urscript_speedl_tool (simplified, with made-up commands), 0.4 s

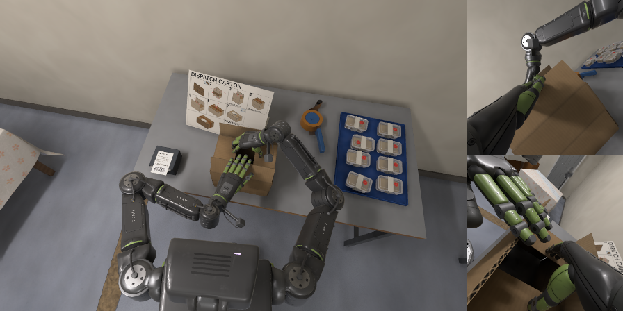R 56 975 480, 0 100 1, -97 0 23, 96, tips 15 -10 123, 21 106 124, 4 107 125, -13 107 122, -28 103 103. L 15 958 345, 22 86 46, -40 51 -76, 30, tips 55 -104 74, 26 -145 96, 4 -153 102, -18 -145 98, -40 -123 85. Base. Camera 1977, 0 90 43, 100 0 0

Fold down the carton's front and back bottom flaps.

right: speedl(in_tool([-0.001, 0.000, 0.001, 0.00, 0.00, 0.00]), a=5)
right: rq_move(0)
right: set_thumb([-0.001, 0.000, 0.000])
right: set_index([0.000, 0.000, 0.000])
right: set_middle([0.000, 0.000, 0.000])
right: set_ring([0.000, 0.000, 0.000])
right: set_little([0.000, 0.000, 0.000])
left: speedl(in_tool([-0.009, 0.011, 0.099, -0.34, 0.08, -0.04]), a=5)
left: rq_move(182)
left: set_thumb([0.000, 0.000, 0.000])
left: set_index([0.002, 0.005, 0.003])
left: set_middle([0.000, 0.000, 0.000])
left: set_ring([0.000, 0.000, 0.000])
left: set_little([-0.001, 0.000, 0.000])
set_base([0.000, 0.000, 0.000])
